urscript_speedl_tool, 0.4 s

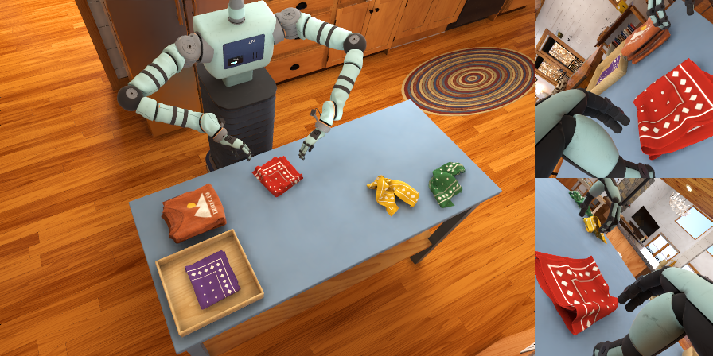R -67 1162 905, 33 92 -19, 81 -38 -44, 49, tips 12 8 105, 18 70 105, 3 70 105. L 194 1152 921, -13 98 -17, 61 21 76, 50, tips 13 -8 105, 18 -71 105, 3 -71 105. Base. Camera 2098, 2 82 57, 100 -3 0

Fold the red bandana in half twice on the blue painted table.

speedl(in_tool([-0.006, 0.005, 0.008, 0.01, 0.01, 0.00]), a=5) # right
rq_move(98) # right
set_thumb([0.000, 0.000, 0.000]) # right
set_index([0.000, 0.000, 0.000]) # right
set_middle([0.000, 0.000, 0.000]) # right
speedl(in_tool([-0.007, -0.003, 0.006, -0.01, 0.01, 0.00]), a=5) # left
rq_move(96) # left
set_thumb([0.000, 0.000, 0.000]) # left
set_index([0.000, 0.000, 0.000]) # left
set_middle([0.000, 0.000, 0.000]) # left
set_base([-0.058, -0.004, 0.000])
